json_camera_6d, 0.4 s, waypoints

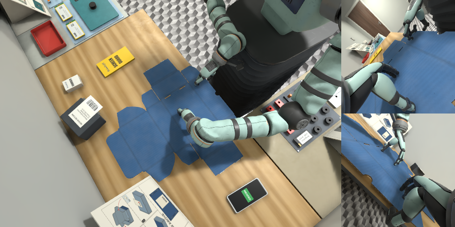R 138 -133 926, -14 43 89, -82 45 -35, 30, tips 13 10 91, 13 69 91, 5 37 62. L 70 31 860, 3 31 95, 55 79 -27, 74, tips 13 4 105, 18 -83 105, 4 -82 106. Base. Camera 841, -5 -32 -95
{"right": {"position": [0.138, -0.133, 0.926], "rotation": [0.551, 0.782, -0.293, -0.823, 0.449, -0.349], "gripper": 0.030, "thumb": [0.013, 0.010, 0.091], "index": [0.013, 0.069, 0.091], "middle": [0.005, 0.037, 0.062]}, "left": {"position": [0.070, 0.031, 0.860], "rotation": [0.831, -0.536, 0.147, 0.555, 0.786, -0.273], "gripper": 0.074, "thumb": [0.013, 0.004, 0.105], "index": [0.018, -0.083, 0.105], "middle": [0.004, -0.082, 0.106]}, "base": [0.000, 0.000, 0.000]}

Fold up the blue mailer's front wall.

{"right": {"position": [0.127, -0.127, 0.923], "rotation": [0.551, 0.781, -0.295, -0.806, 0.408, -0.429], "gripper": 0.030, "thumb": [0.013, 0.011, 0.091], "index": [0.012, 0.069, 0.092], "middle": [0.005, 0.037, 0.063]}, "left": {"position": [0.072, 0.036, 0.872], "rotation": [0.831, -0.540, 0.135, 0.554, 0.779, -0.295], "gripper": 0.077, "thumb": [0.013, 0.003, 0.105], "index": [0.018, -0.083, 0.105], "middle": [0.003, -0.089, 0.106]}, "base": [0.000, 0.000, 0.000]}
